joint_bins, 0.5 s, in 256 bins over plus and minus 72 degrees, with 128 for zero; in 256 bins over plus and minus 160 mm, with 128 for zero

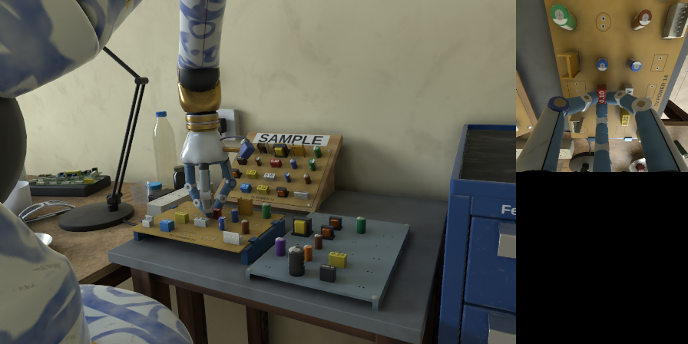R joints 2 49 36 88 -33 54 -107, 546 189 35, -1 -1 -100, -88 48 0, 7, tips 0 -14 145, 11 7 146, -6 3 146. Torso joints 511. Base. Camera -13 -245 277, 84 49 -24, 49 -87 -5

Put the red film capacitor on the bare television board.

128 128 128 128 128 128 128 18 128 123 130 133 131 130 123 131 130 128 128 128 128
